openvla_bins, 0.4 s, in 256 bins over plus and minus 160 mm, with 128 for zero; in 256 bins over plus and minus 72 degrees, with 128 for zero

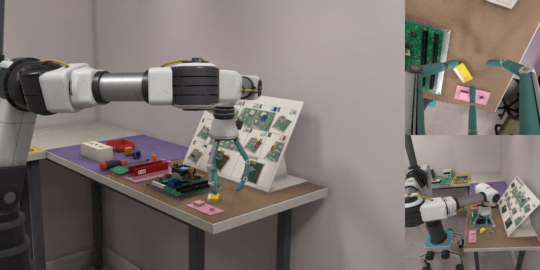R 60 150 1532, 0 98 21, 43 19 -88, 71, tips 0 -42 199, 36 21 199, -36 21 199. Base. Camera 510, 0 -98 -21

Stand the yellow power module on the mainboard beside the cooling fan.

129 133 128 128 128 128 104 128 128 128 128 128 128 128 128 128 128 128 128
